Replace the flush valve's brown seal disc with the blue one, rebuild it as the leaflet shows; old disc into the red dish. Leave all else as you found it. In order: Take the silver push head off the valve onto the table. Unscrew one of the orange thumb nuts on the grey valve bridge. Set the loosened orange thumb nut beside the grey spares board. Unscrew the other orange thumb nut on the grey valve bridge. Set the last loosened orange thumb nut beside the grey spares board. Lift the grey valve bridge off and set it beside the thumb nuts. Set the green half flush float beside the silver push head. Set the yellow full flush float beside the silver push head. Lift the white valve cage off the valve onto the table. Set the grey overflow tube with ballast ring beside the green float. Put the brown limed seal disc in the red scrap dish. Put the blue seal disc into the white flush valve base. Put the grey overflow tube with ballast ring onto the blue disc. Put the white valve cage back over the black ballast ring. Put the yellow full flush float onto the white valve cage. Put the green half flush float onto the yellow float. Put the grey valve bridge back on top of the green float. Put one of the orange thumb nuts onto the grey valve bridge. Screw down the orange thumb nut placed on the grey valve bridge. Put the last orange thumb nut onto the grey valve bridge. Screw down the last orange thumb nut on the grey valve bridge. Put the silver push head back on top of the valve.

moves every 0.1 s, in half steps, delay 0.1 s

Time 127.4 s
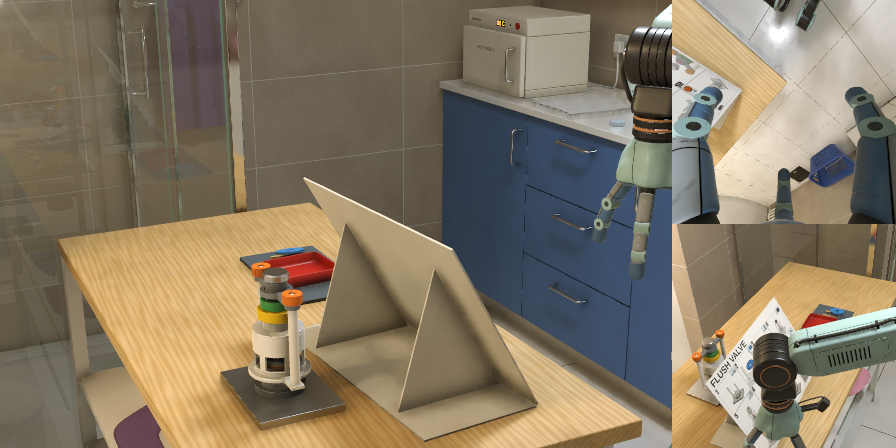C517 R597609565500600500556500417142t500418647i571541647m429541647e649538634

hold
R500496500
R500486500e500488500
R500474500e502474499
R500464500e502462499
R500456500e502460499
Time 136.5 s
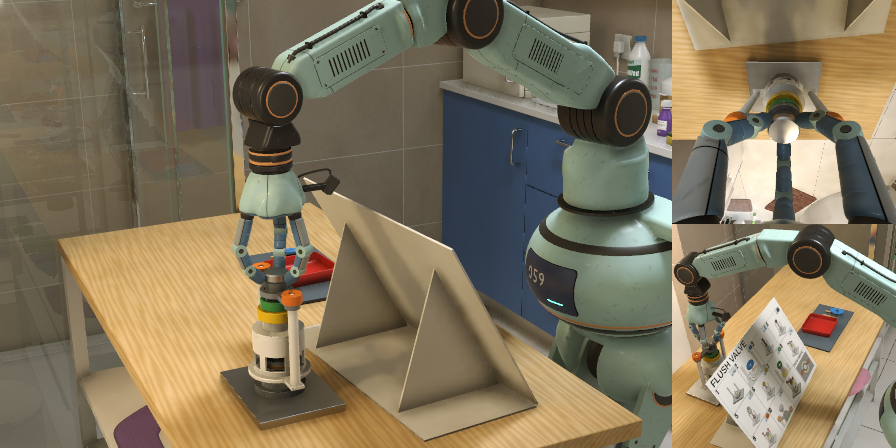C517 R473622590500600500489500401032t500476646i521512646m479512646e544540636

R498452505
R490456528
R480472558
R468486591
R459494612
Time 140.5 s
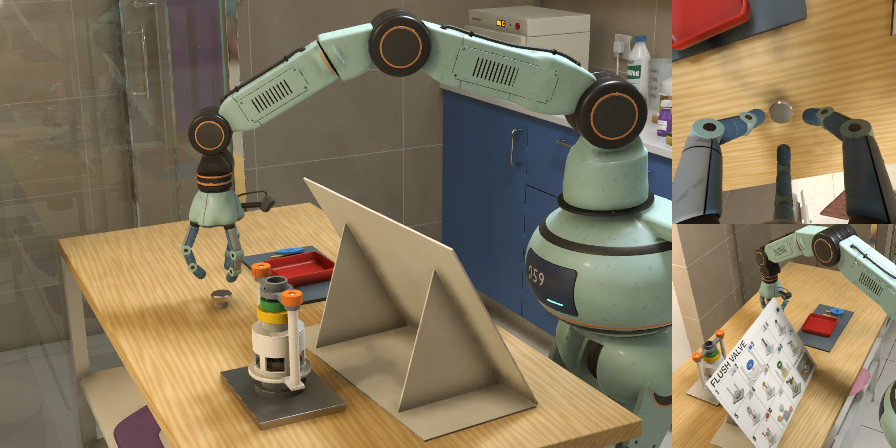C517 R444645674500600500448500415050t500467646i529516647m471516647e525551676

R524392436500598500500
R531406416499596498500
R535420401499598498500
R540438391499598498500
R542450386499596498500
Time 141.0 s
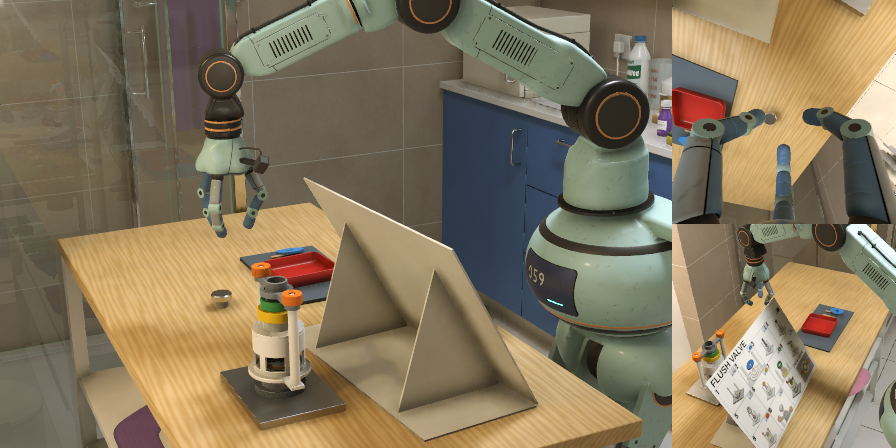C517 R451623654499600500402499481050t500467646i529516647m471516647e533537668

R544462380499598498500
R545470378500600500500
R545480378500596500500
R546486375499596498500
R544492376497598499500
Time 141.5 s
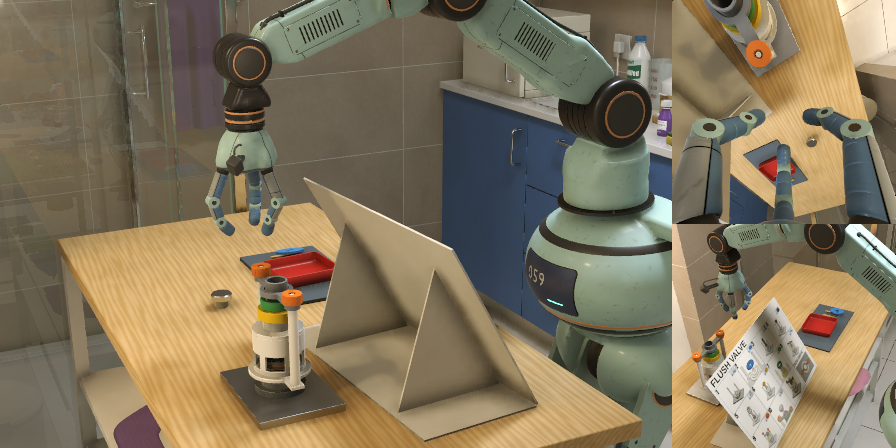C517 R465614617500600501431500572050t500467646i529516647m471516647e542531650

R546496375498598501500
R547502377500598500500
R545506378500598500500
R541508388500598500500
R534510408498594501500
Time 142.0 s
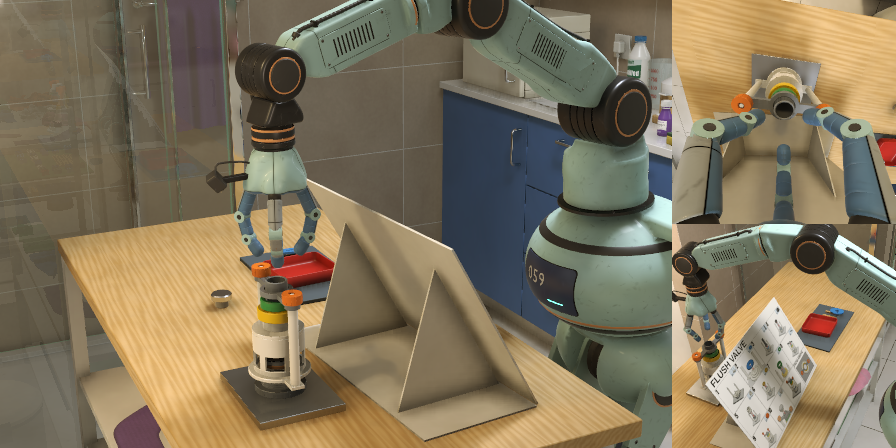C517 R477614584500600501516499599050t500467646i529516647m471516647e546538634

R523518439498576501500
R511524469497550499500
R504518490497526499500
hold
R500500500
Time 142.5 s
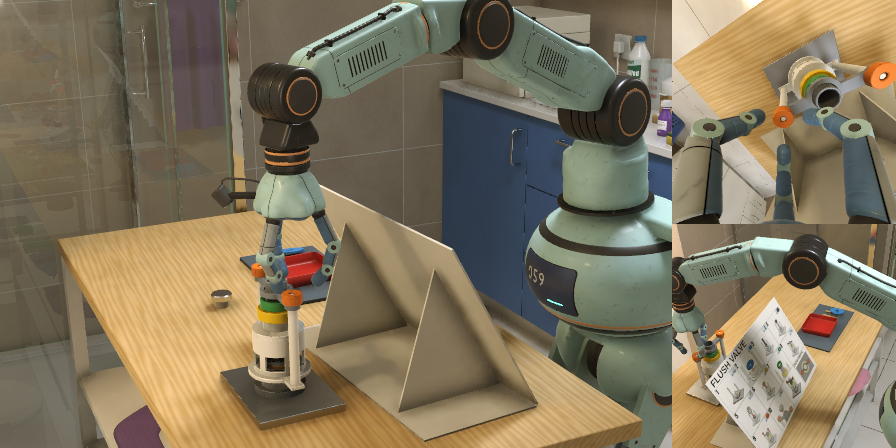C517 R480619576500600500555500584050t500467646i529516647m471516647e547543629

hold
R500502500t500504500i496498500m505498500
R498512501
R497524499t500504500i496498500m505497500
R497526499t500504500i496498500m505497500
R500520500t500504500i496498500m505497500
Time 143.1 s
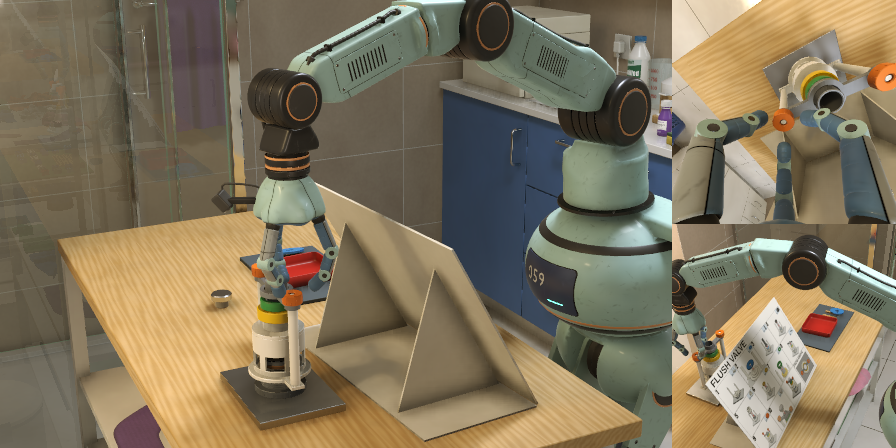C517 R480621575500600499555500584042t500471646i525514647m475514647e546544629

R501512502t500504500i496498500m505497500
Rt500504500i496497500m505497500
R500500500t500504500i496497500m505497500
Rt500504500i496497500m505497500
Rt500504500i495498500m505497500
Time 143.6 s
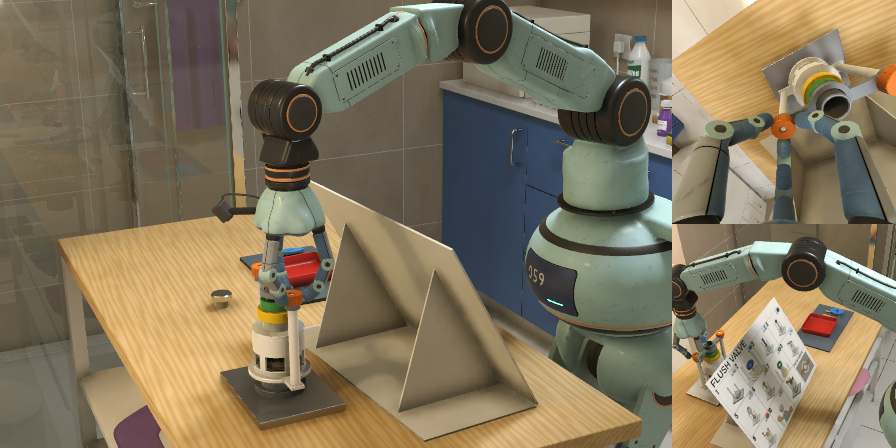C517 R480624576500600499554500584027t500478646i519511647m483510647e546544629

Rt500500501i499500500m502499499
Rt500504498i493496497m508496496
Rt500510495i487493493m514492492
Rt500513494i483491491m518490490
Rt500510496i486492493m515491492
Rt500507497i489494495m512493494
hold
R500500500500492500500
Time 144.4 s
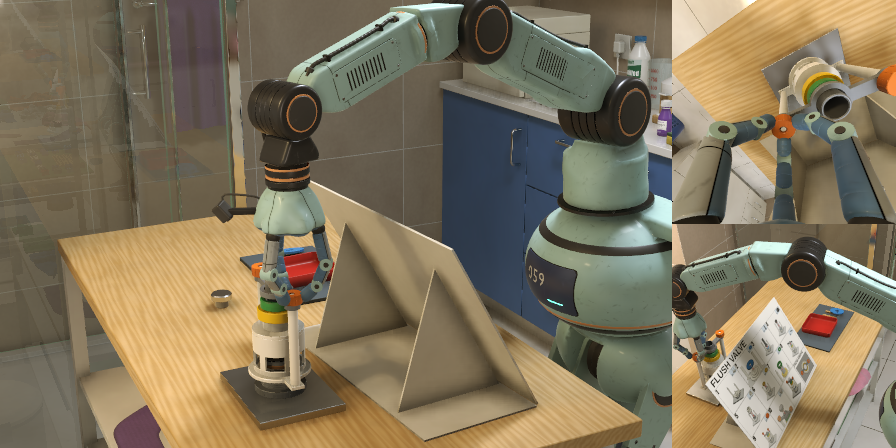C517 R480624575500600499555500584022t500480646i517509646m485509647e546544629

R500500500500452500500
R498500501500408500500
R498500501500386500500t500509496i488494494m513493493
R498500501500382500500t500510496i487493493m515492492
R498500501500384500500t500511495i485492492m516491491
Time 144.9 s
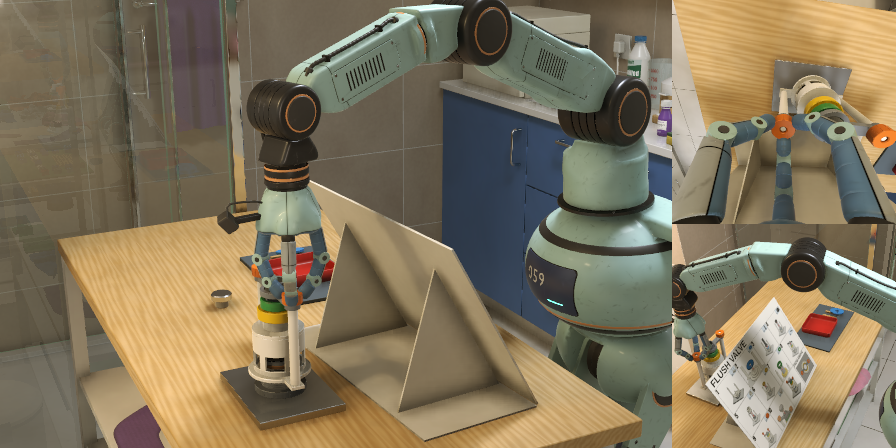C517 R479624576501600500478500598022t500480646i517509646m485509647e546545629

R498500501500386500500t500512494m517491490
R498500501498384501500i485491492
R498500501498384501500
R498498501500384500500
R499498498500384500500
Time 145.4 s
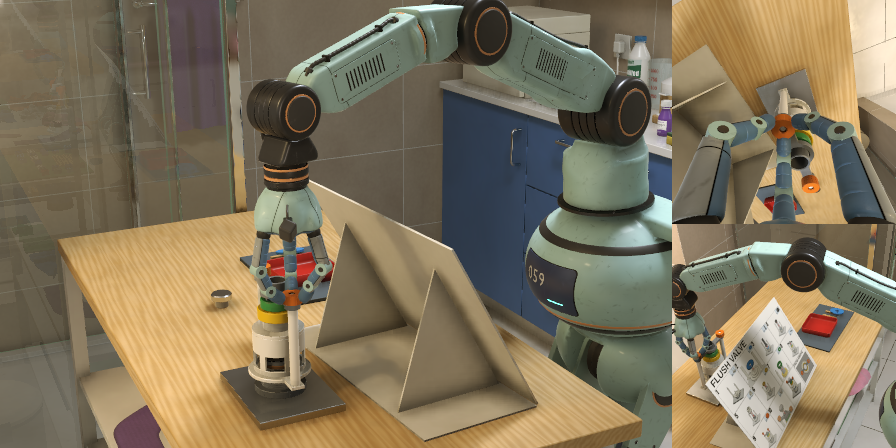C517 R479624576500600500403500526021t500480646i517508646m485508646e546545629

R499500498500384500500
R500500500500382500500
R500500500500384500500
R500498500500384500500
R500498500500386500500
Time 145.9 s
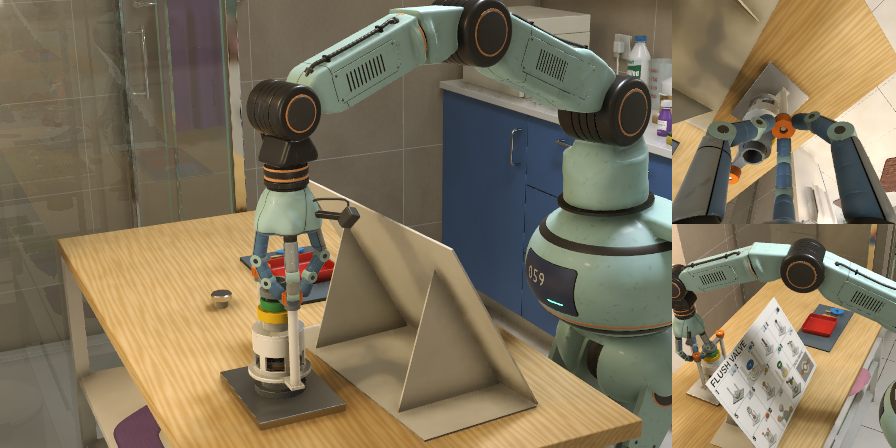C517 R479624575500600500432500427021t500480646i517509646m485509646e546545628

R499500498500382500500t500512495i484492491m515490491
R500500500500384500500
R500500500500386500500
R500500500500382500500
R500500500500382500500
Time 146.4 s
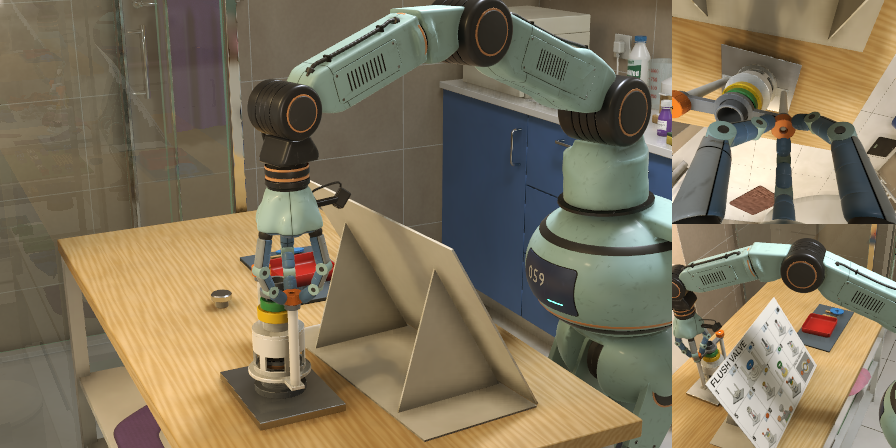C517 R479624575500600500534500406021t500480646i517509646m485508646e546545628

R500500500500382500500
R500500500500384500500
R500500500500384500500
R500500500500382500500
R500500500500384500500
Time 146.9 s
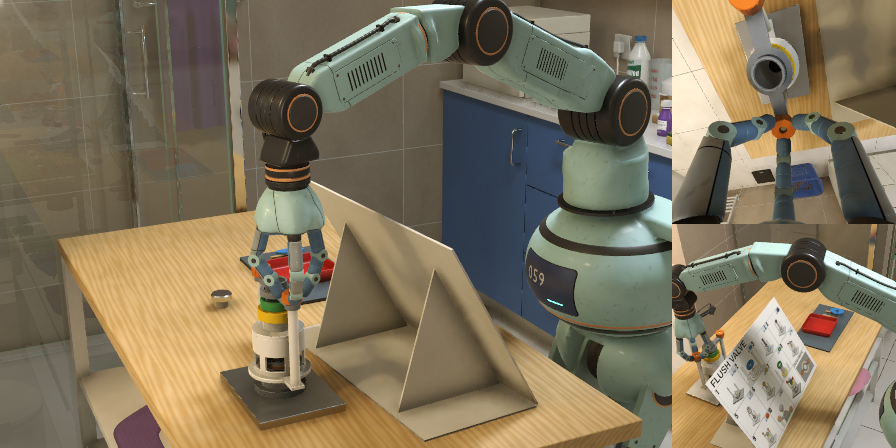C517 R480624575500600500597500477021t500480646i517509646m485508646e546545628

R500500500500392500500
R500500500500434500500
R499500498500478500500
Rt500510496i487493494m514492493
Rt500508497i489494495m512493494
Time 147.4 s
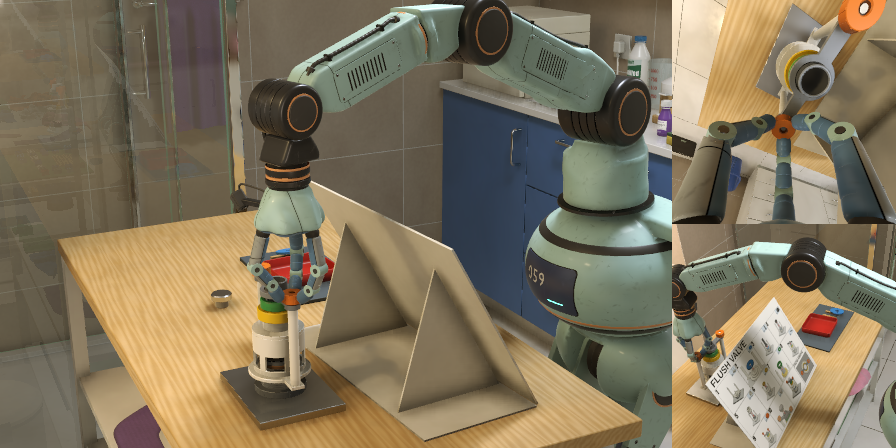C517 R480624575500600500592500538022t500480646i517509646m485509646e546545628

Rt500507497i491495495m510494495
R500500500t500502499i497498498m503498498
R500500500500502500500t500499500i501500500m499500500
Rt500497500i502501500m497501500
R500500500500512500500t500497500i502501500
R500500500500552500500m498501500
R500500500500594500500t500501500
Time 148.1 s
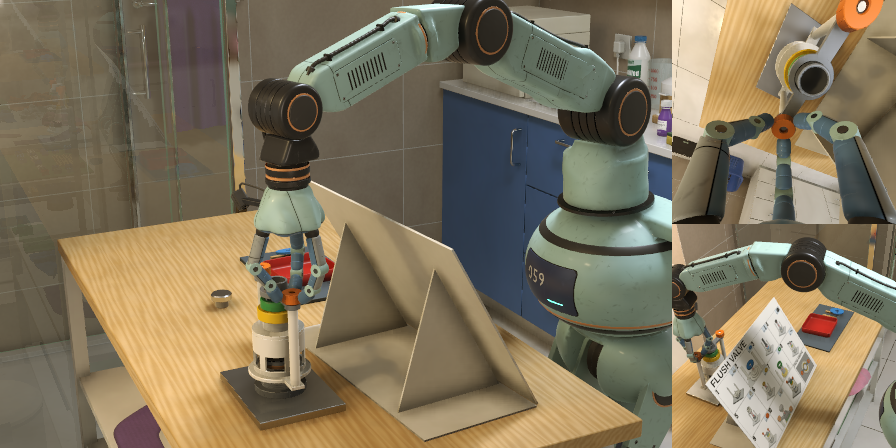C517 R480624575500600500594500535027t500477646i519510646m482510647e546545628

R500502500500616500500t500500501i501501500m497502500
R500502500500620500500t500499500i501501500
R500500500500620500500i501501500
R500500500500620500500t500499500i501501500
R500500500500620500500
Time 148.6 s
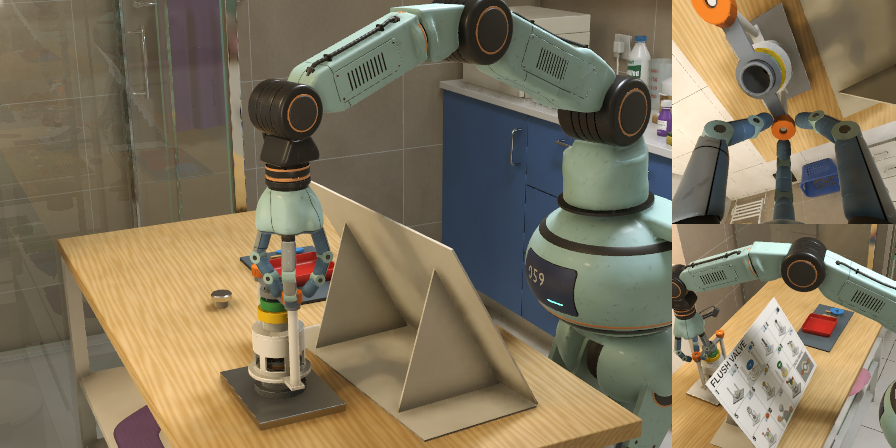C517 R480624575500600500572500431032t500476646i521512646m479512647e546544629

R500500500500620500500
R500500500500616500500
R500502500500616500500
R498502501499620498500
R498500501499618498500
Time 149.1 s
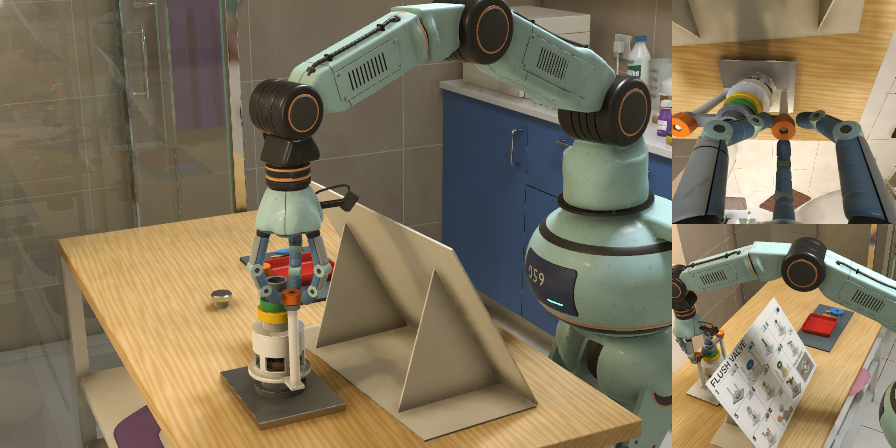C517 R479624575499600500469500405033t500476646i521512646m479512647e546545628

R500500500500618500500
R500500500500620500500
R500500500500618500500
R498500501500618500500
R500500500500618500500
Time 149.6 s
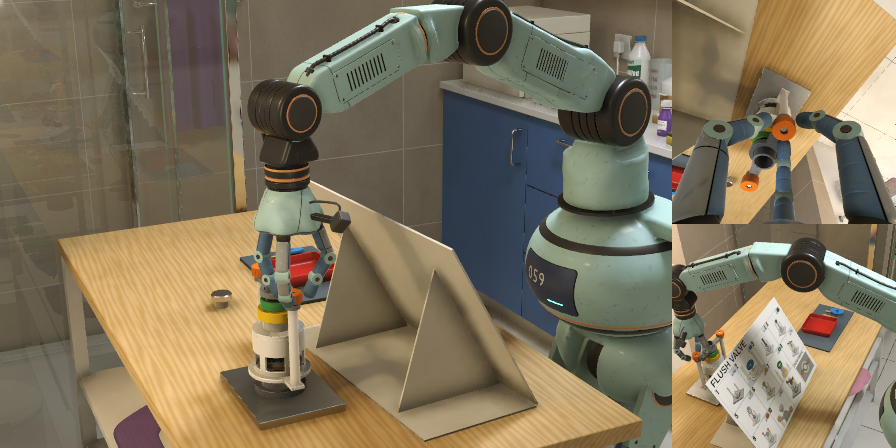C517 R479624575500600500403500476033t500476646i521512646m479512647e546545628

R500500500500620500500
R500500500500618500500
R500502500500618500500
R500502500500620500500
R500500500500610500500
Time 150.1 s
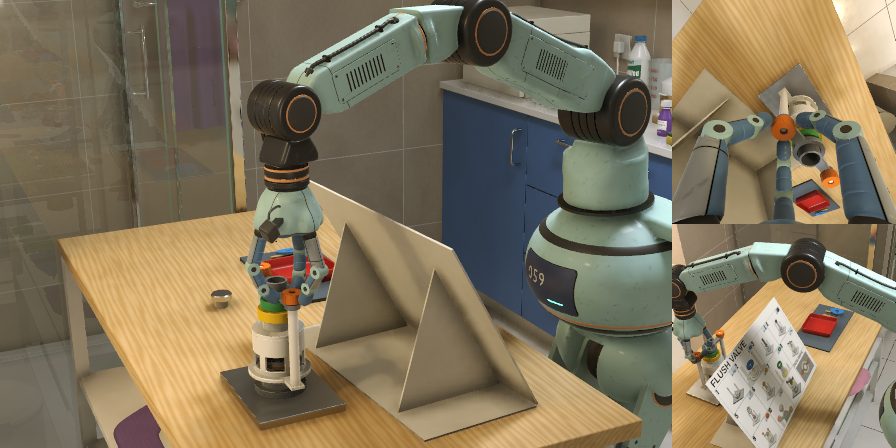C517 R479624575500600500444500583033t500476646i521512646m479512647e546545628

R500500500500570500500
R500500500500524500500
hold
hold
Rt500505500i496498500m505498500
R500500500500498500500
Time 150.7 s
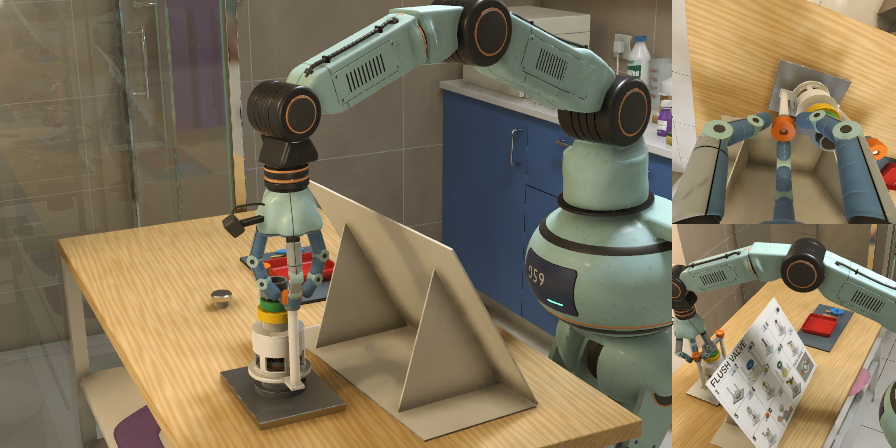C517 R479624575500600500483500599033t500476646i521512646m479512647e546545629

R500500500500496500500t500505500i496498500m505497500
R500500500500496500500t500505500i496497500m505497500
R498500501500496500500t500499500i496497500m500500499
R498500501500488500500t500505498i495497498m507496497
R500500500500448500500t500510495i489493494m513492493
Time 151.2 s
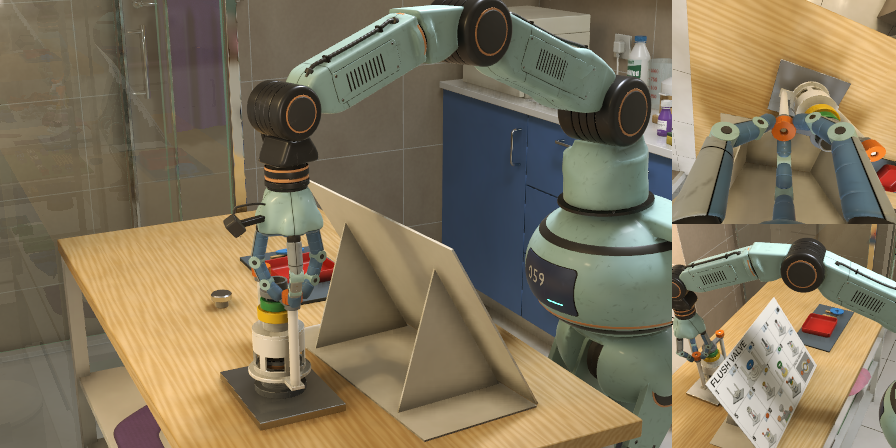C517 R479624575500600500479500598024t500480647i517510647m482510647e546545629

R499500498500406500500
R499500498500386500500t500511495i490493494m513493493
R500498500500382500500t500512495i489492493m515492492
R500498500500380500500t500513494i488491492m516491491
R500498500500382500500i487490492m516491491
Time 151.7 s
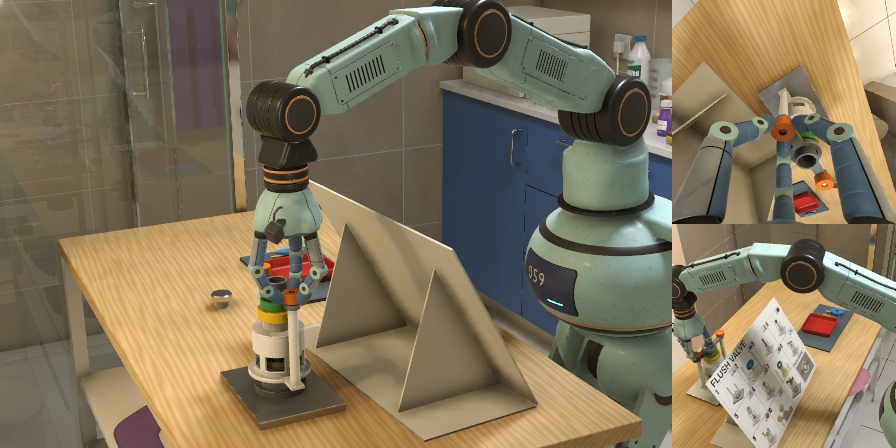C517 R479624575500600500415500553021t500481646i515510646m484509646e546545628

R500498500500380500500
R500498500500382500500
R500498500499380498500
R500498500499380498500
R499498503498380501500
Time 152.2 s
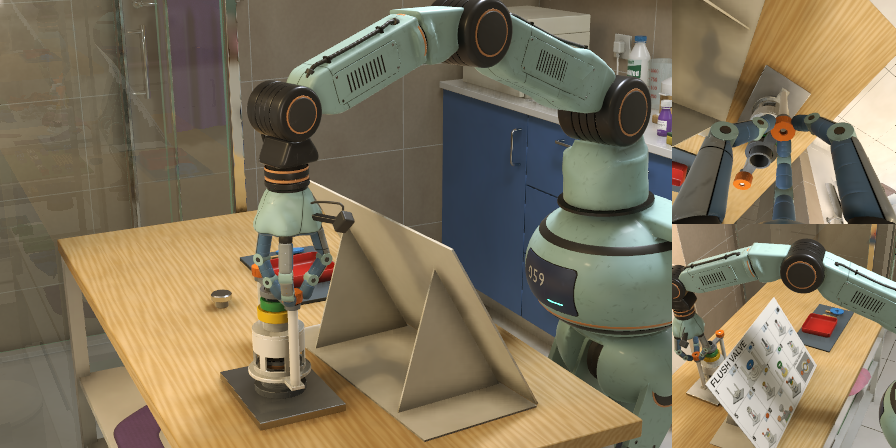C517 R479624575500600500421501438021t500481646i516509646m484509646e546546628

R499498503498380501500
R498498501500382500500
R498500501500382500500t500513494m514490492
R498498501500380500500
R498498501501382502500
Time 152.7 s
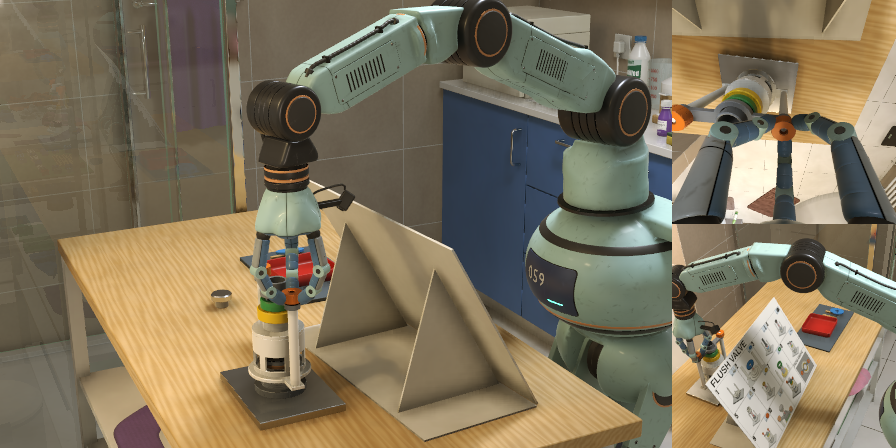C517 R479624575500600500522500402021t500481646i516509646m485510646e546545628

R498500501501380502500
R498498501500380500500
R498498501500380500500
R498500501498382501500
R498500501500382500500i486489491m514488492
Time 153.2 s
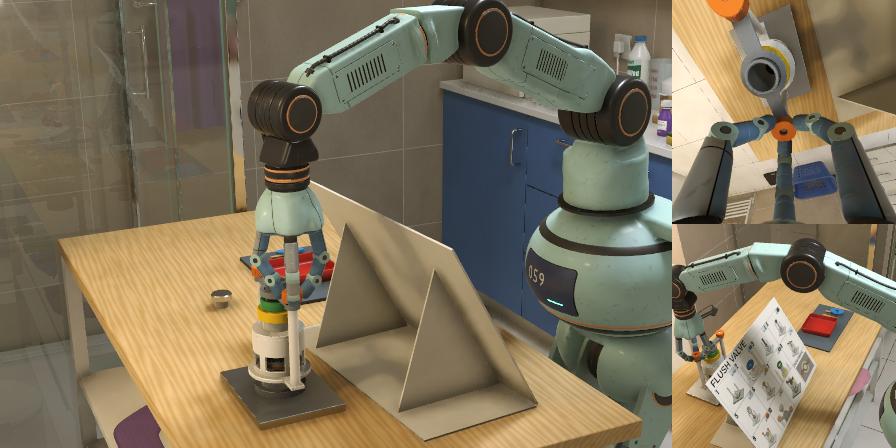C517 R479624575500600500597500477021t500482646i516510646m485510646e546545629

R498498501500390500500
R497500499500430500500
hold
hold
hold
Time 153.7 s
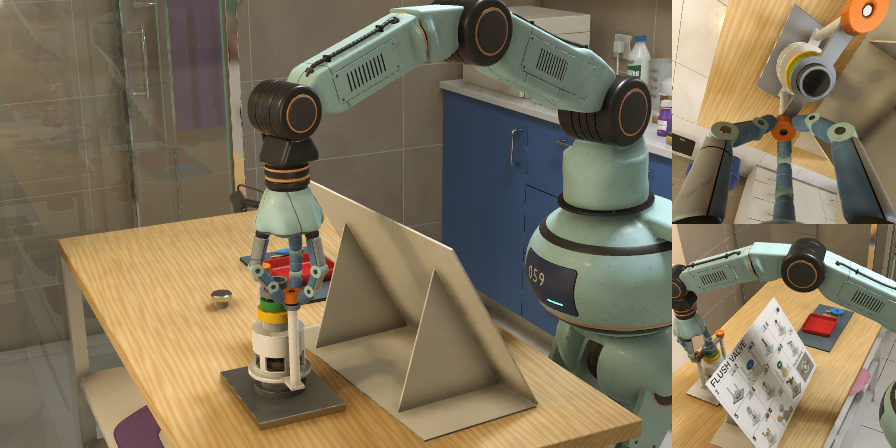C517 R479624575500600500592500540021t500482646i516510646m484510647e546545628

Rt500507497i493494496m508494496
R497500499500504500500t500499500i499500500m501500500
Rt500498500i502501500m498501500
R500500500500512500500t500496500i503502500m496501500
R500500500500552500500t500496500
R500500500500596500500
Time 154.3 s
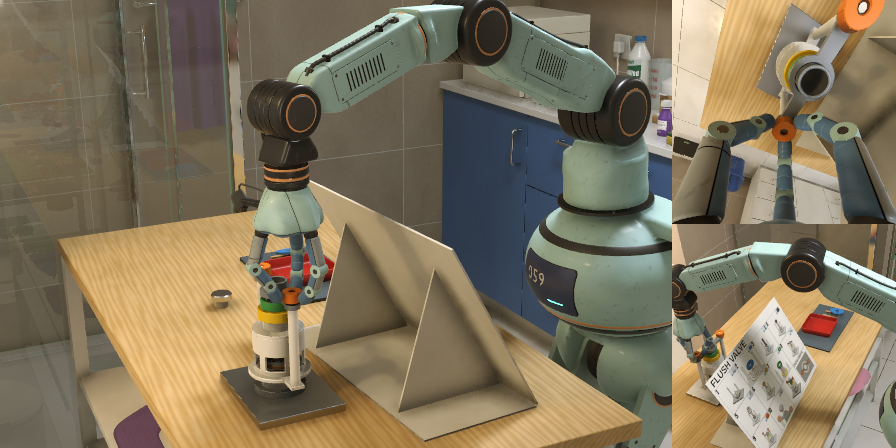C517 R479624575500600500597500523029t500478646i519512646m481512647e546545629

R500502500500616500500t500499500i501500500m498501500
R500500500500618500500i501500500
R500500500500618500500t500499500i502500500
R500500500502620499500
R502500499502618499500
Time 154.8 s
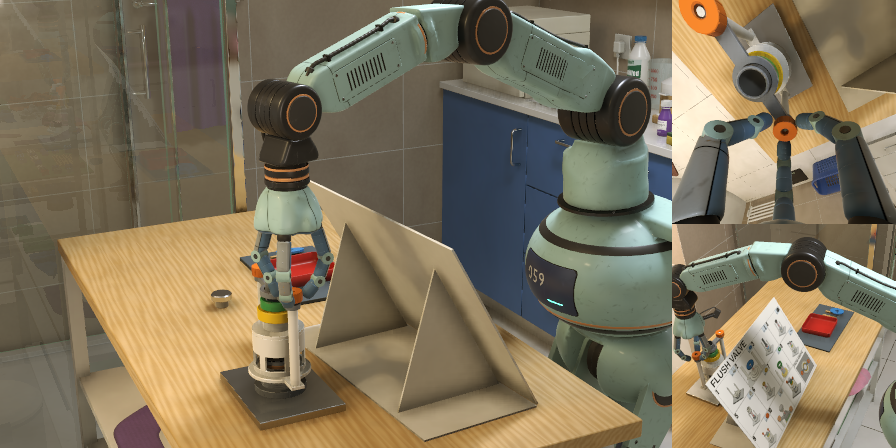C517 R479624575500600500573500431032t500476646i520512646m479512647e546545629

R501500497500620500500
R499500498500620500500
R500500500500618500500
R500500500500618500500
R500500500500618500500
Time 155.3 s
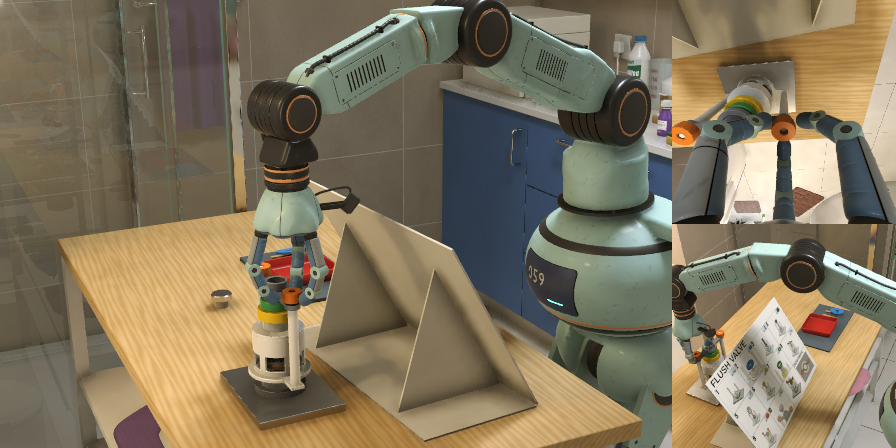C517 R479624575500600500460500408033t500476646i521512646m479512647e546545628

R500500500500620500500
R500500500500618500500
R500500500500620500500
R500500500500620500500
R500500500500620500500
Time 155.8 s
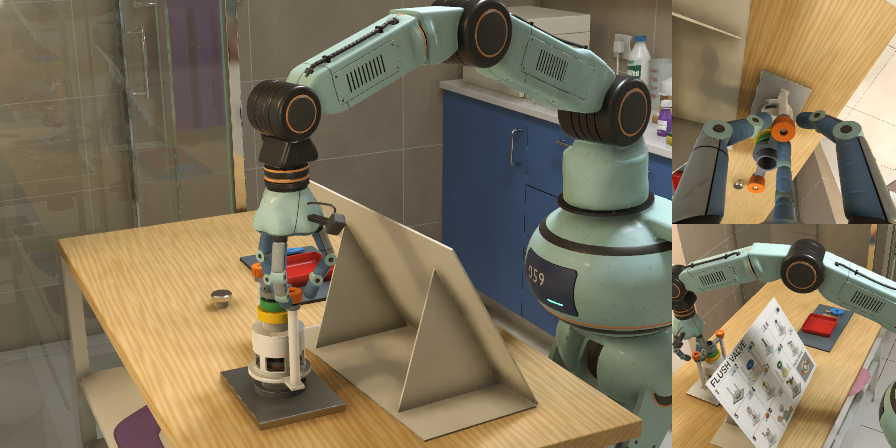C517 R479624575500600500400500496033t500476646i521512646m479512647e546545628

R500500500500620500500
R500500500500618500500
R500500500500620500500
R500500500500618500500
R500500500501618502500
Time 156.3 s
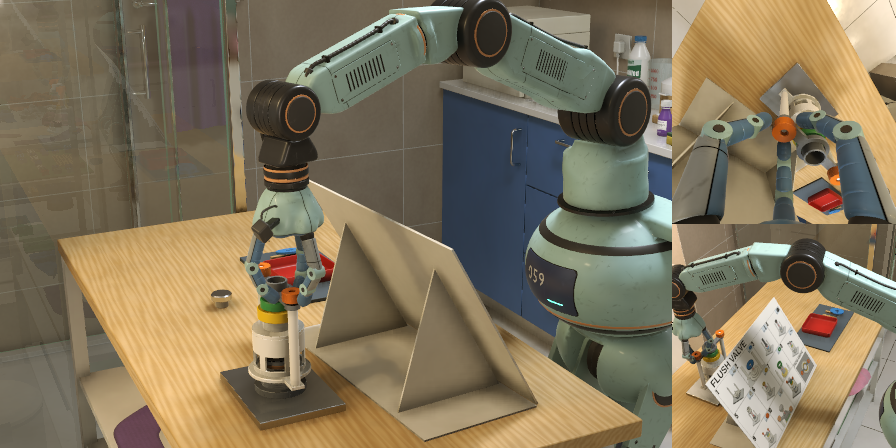C517 R479624575501600500453501588033t500476646i521512646m479512647e546545628

R500498500501618502500
R500498500500612500500
R500500500500570500500
R500502500500524500500
R500500500500504500500
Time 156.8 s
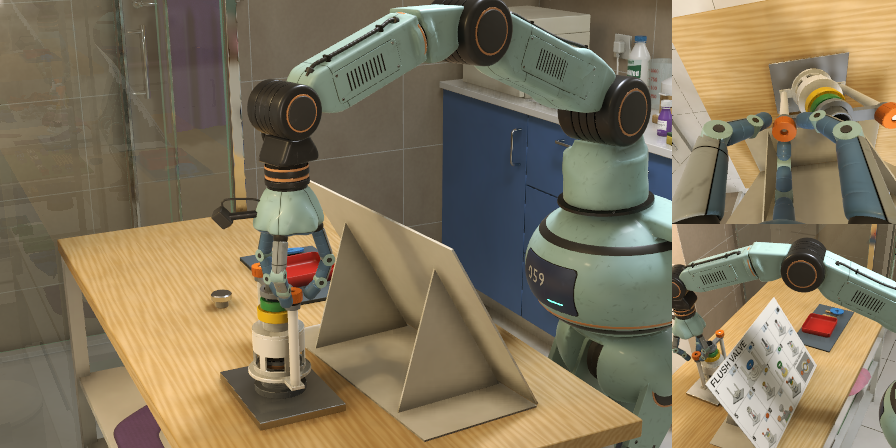C517 R479624575500600500526500596033t500476646i521512646m479512647e546545628

R500500500
hold
Rt500504500i496498500m505497499
R500500500500498500500
Rt500504500i496498500m505497500
R500500500500496500500t500504500i496497500m501499500
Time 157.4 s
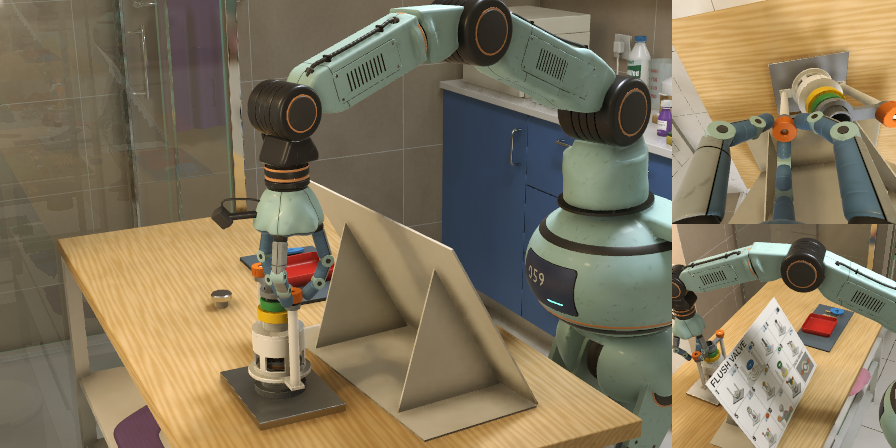C517 R479624575500600500526500597026t500479646i518511647m482510647e546545628

Rt500504500i501500500m499500500
R500500500500496500500t500501500i499499499m502499499
R500500500500488500500t500504497i492495496m509495496
R500500500500448500500t500509495i486492493m515492493
R500500500500406500500t500510495i485491492m515492492
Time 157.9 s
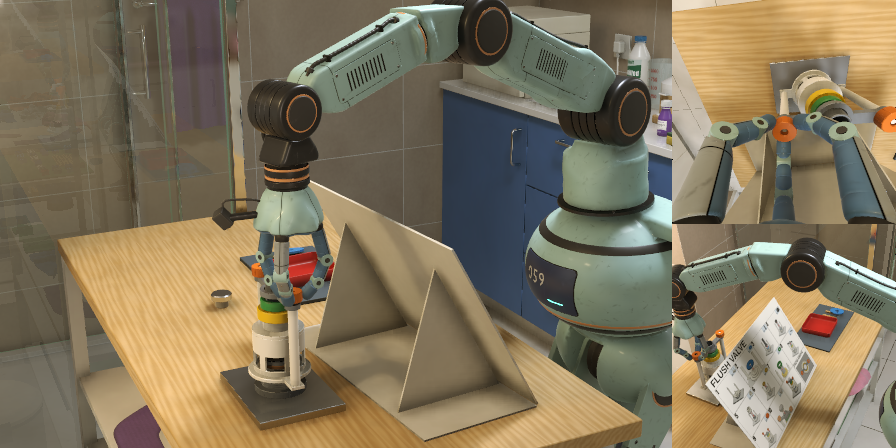C517 R479624575500600500507500600022t500482646i516510646m483509646e546545628

R500498500500386500500t500509497i488493495m514494494
R500498500500380500500t500510496i487493494m515493493
R500498500500382500500t500511495i486492493m517492492
R500500500500380500500t500512495i485491492m518492491
R500500500500380500500
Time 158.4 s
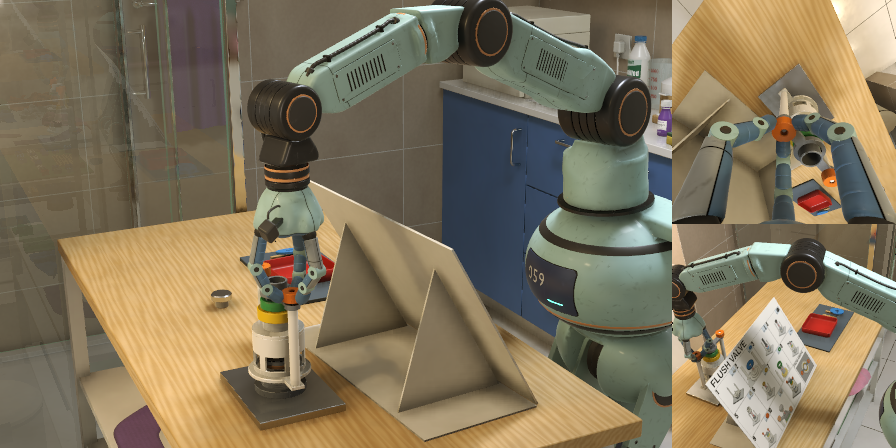C517 R479624575500600500415500552021t500482646i516509646m483509646e546545628

R500500500500380500500
R500500500500380500500
R500500500500382500500
R497500499500382500500
R497500499500380500500
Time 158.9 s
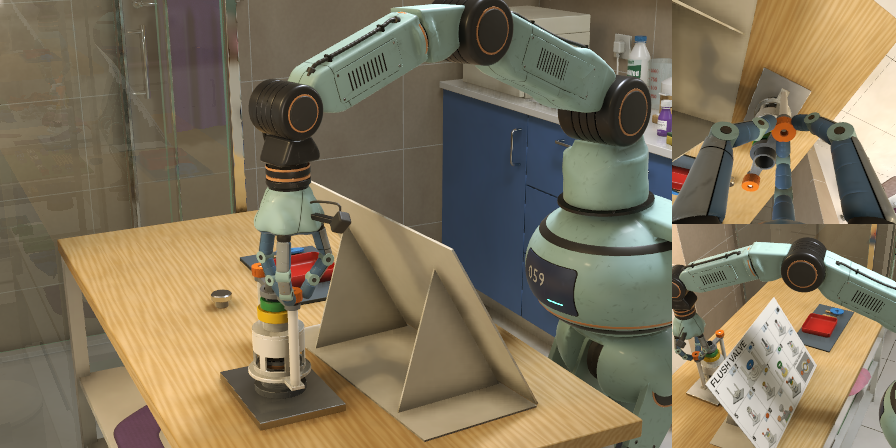C517 R479624575500600500416500446021t500482646i516509646m483508646e546545628

R497500499500382500500
R499500498500382500500
R499500498500380500500
R499500498500380500500
R499500498500382500500
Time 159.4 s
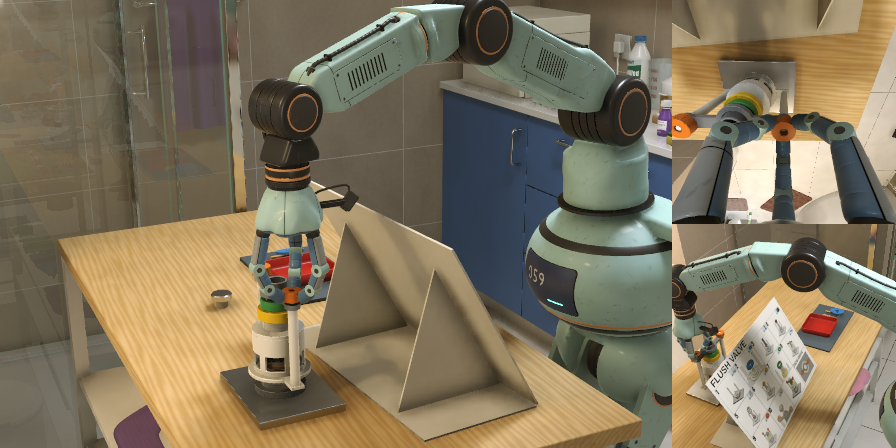C517 R479624575500600500512500401021t500481646i516509646m483508646e546545628

R499500498500382500500
R499500498500380500500t500512494i484493492
R499500498500380500500
R499500498500380500500
R499500498500382500500
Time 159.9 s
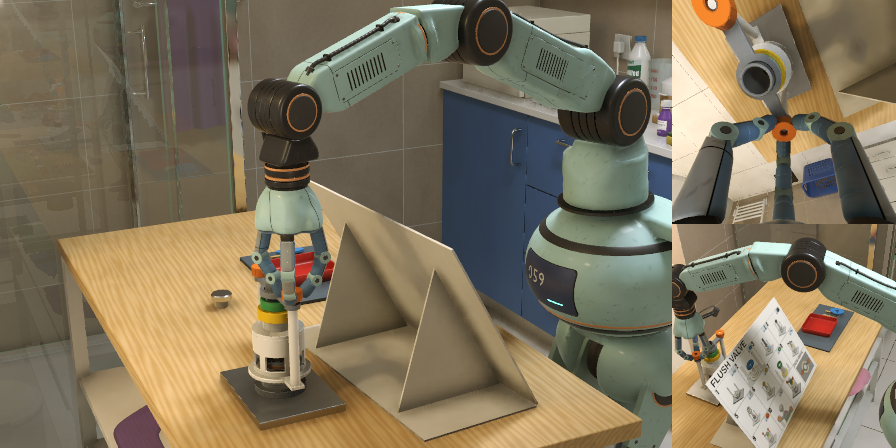C517 R479624575500600500590500456021t500482646i516509646m484509646e546545628

R501500497500380500500
R501500497500388500500
R501500497498430501500
hold
hold
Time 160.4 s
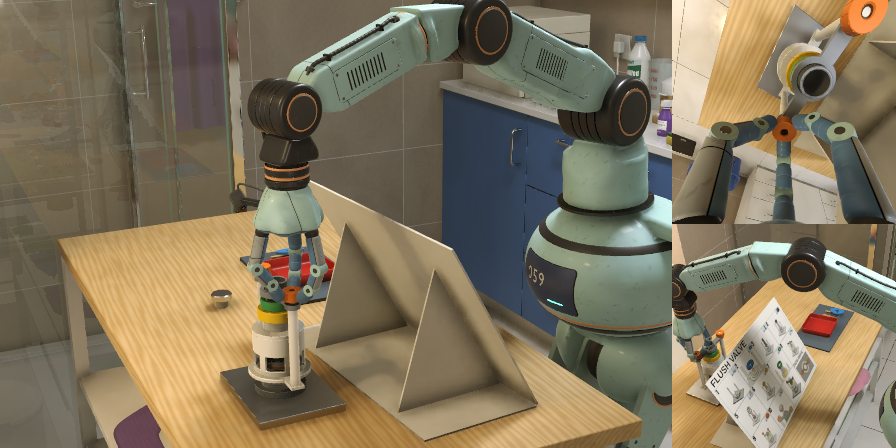C517 R479624575499600500591501541021t500482646i516509646m484509646e546545628

hold
Rt500506497i492496496m509496496
R501500497500504500500t500499500i499500500m500499500
Rt500498500i502501500m498501500
R502500499501512497500t500496500i503502500m496502500
R500502500501552497500
R500502500500596500500
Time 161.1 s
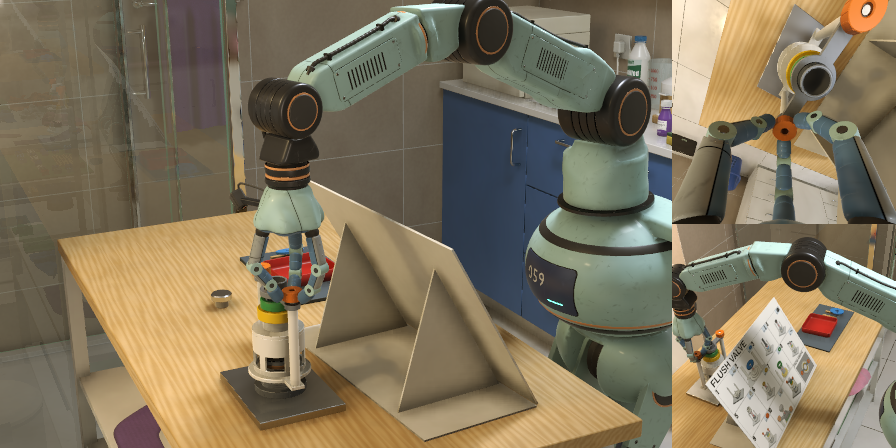C517 R479624575500600500595500532028t500478646i520511647m481511646e546545628

R500500500501616502500
R500498500500618500500t500499500
R500500500500618500500i501500500
R500500500500618500500t500499500m499501500
R500500500500618500500
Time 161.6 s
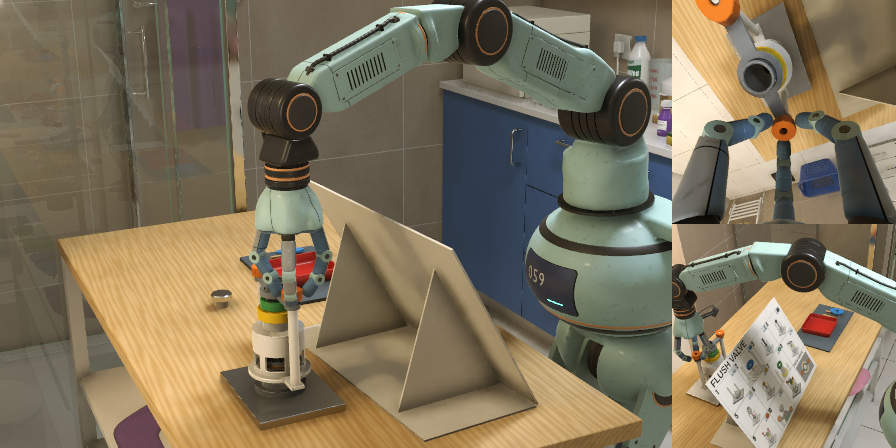C517 R479624575500600500573500432031t500477646i521512647m479512647e546545628

R500500500500620500500
R500500500500620500500t500499501
R500500500500618500500
R500500500500616500500
R500500500499618498500
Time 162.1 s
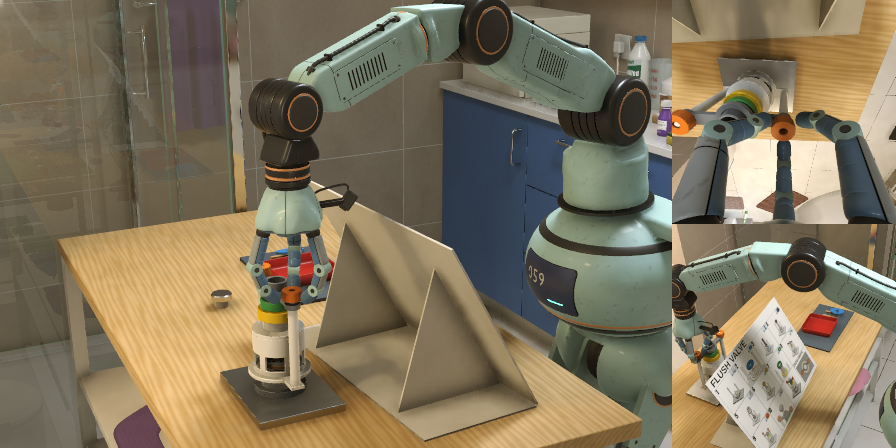C517 R479624575499600500471500404033t500475647i521512647m478512647e546545628

R500500500499620498500
R501500502500620500500
R500500500500618500500
R500500500500620500500
R500502500500620500500
